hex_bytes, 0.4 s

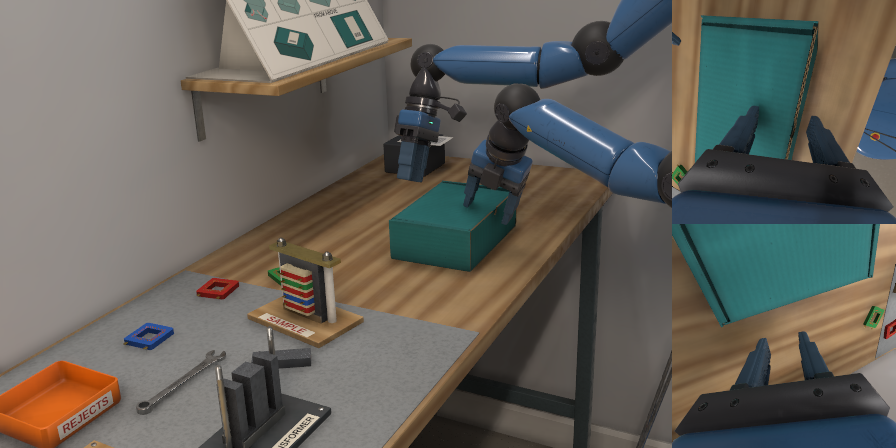R 115 492 1537, -23 93 -30, -50 -37 -78, 40. L 245 517 1392, -15 91 38, 82 32 -47, 67. Base. Camera 595, -2 36 93, 100 7 0

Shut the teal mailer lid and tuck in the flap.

5546CF85681D43FBB892D82F7486797E9888BE84BF800800800
